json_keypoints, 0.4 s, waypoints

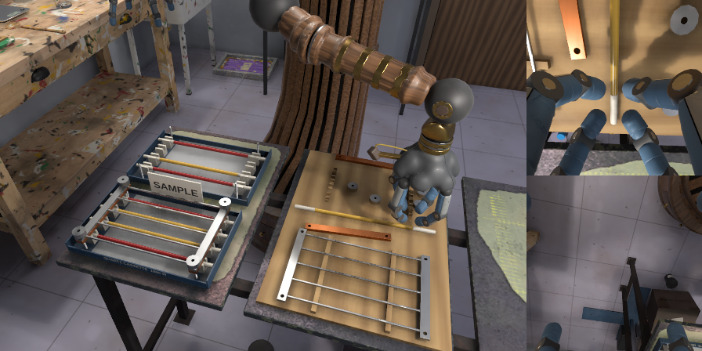R 462 -352 237, 0 0 -100, 0 100 0, 195, tips 0 -110 179, 109 0 179, 0 109 179, -109 0 179. L 383 736 66, 1 0 -100, -16 -99 0, 31, tips 0 25 178, 25 0 178, 0 -26 179, -25 0 178. Camera 1049 1027 730, -48 -59 -65, -77 63 -1
{"right": {"points": [462.1, -352.0, 356.6, 461.8, -459.8, 236.8, 461.9, -244.4, 236.5], "thumb": [0.0, -109.6, 178.9], "index": [109.4, 0.0, 179.0], "middle": [0.0, 109.4, 179.0], "ring": [-109.4, 0.0, 179.0]}, "left": {"points": [382.0, 736.2, 185.9, 378.9, 711.2, 65.8, 387.2, 761.7, 66.0], "thumb": [0.0, 25.3, 178.2], "index": [25.5, 0.1, 178.3], "middle": [0.4, -25.5, 178.9], "ring": [-25.5, 0.0, 178.4]}}

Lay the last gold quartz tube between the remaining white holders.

{"right": {"points": [462.2, -352.5, 356.5, 461.9, -460.4, 236.6, 462.0, -245.0, 236.3]}, "left": {"points": [415.1, 698.0, 205.9, 411.1, 671.9, 86.1, 419.3, 722.4, 85.7], "thumb": [0.0, 25.0, 178.5], "index": [24.3, -0.6, 178.0], "middle": [0.5, -25.0, 178.3], "ring": [-26.1, -0.4, 178.8]}}
